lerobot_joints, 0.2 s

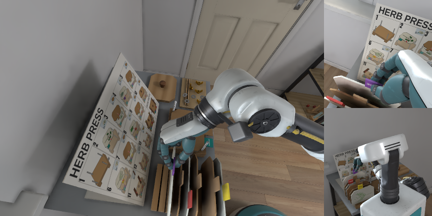R joints 55 20 54 33 -76 9, 676 -350 213, 2 43 -90, 98 -19 -7, 0, tips 14 39 124, 22 53 125, 5 53 124, -10 41 57, -22 42 52. Torso joints 400. Base. Camera 746 -232 608, -11 -58 -80, -99 9 8
{"j1.pos": 55.2, "j2.pos": 20.2, "j3.pos": 54.5, "j4.pos": 33.4, "j5.pos": -76.0, "j6.pos": 8.8, "grip.pos": 0, "thumb_x.pos": 14.2, "thumb_y.pos": 39.5, "thumb_z.pos": 123.6, "index_x.pos": 21.6, "index_y.pos": 52.9, "index_z.pos": 125.4, "middle_x.pos": 5.4, "middle_y.pos": 52.8, "middle_z.pos": 124.1, "ring_x.pos": -9.7, "ring_y.pos": 41.2, "ring_z.pos": 56.8, "little_x.pos": -21.6, "little_y.pos": 41.6, "little_z.pos": 51.7, "t1.pos": 400.0, "forward.pos": 0.0, "left.pos": 0.0, "turn_left.pos": 0.0}

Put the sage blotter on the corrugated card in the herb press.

{"j1.pos": 59.2, "j2.pos": 20.6, "j3.pos": 57.0, "j4.pos": 32.5, "j5.pos": -82.5, "j6.pos": 11.4, "grip.pos": 0, "thumb_x.pos": 17.8, "thumb_y.pos": 63.7, "thumb_z.pos": 112.3, "index_x.pos": 19.8, "index_y.pos": 38.6, "index_z.pos": 119.1, "middle_x.pos": 5.0, "middle_y.pos": 43.0, "middle_z.pos": 118.7, "ring_x.pos": -10.5, "ring_y.pos": 41.9, "ring_z.pos": 56.3, "little_x.pos": -21.3, "little_y.pos": 41.5, "little_z.pos": 51.6, "t1.pos": 400.0, "forward.pos": 0.0, "left.pos": 0.0, "turn_left.pos": 0.0}
